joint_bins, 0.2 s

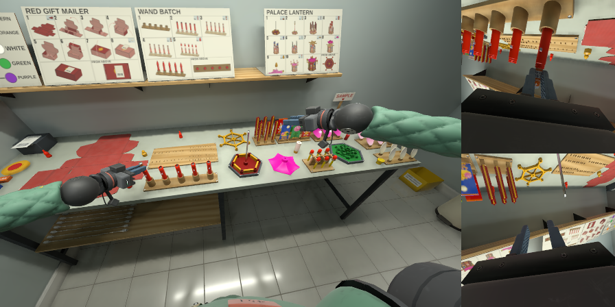R joints 124 87 -125 137 53 -29 42, 650 -329 303, 78 46 -42, -51 86 0, 36. L joints 79 82 -103 136 7 -27 74, 636 297 136, 79 -45 -43, 50 87 0, 12. Torso joints 627. Base. Camera 140 -12 613, 74 -11 -66, -15 -99 0

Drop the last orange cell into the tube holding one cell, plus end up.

128 128 128 128 128 128 128 84 127 128 128 128 126 128 129 0 128 128 128 128
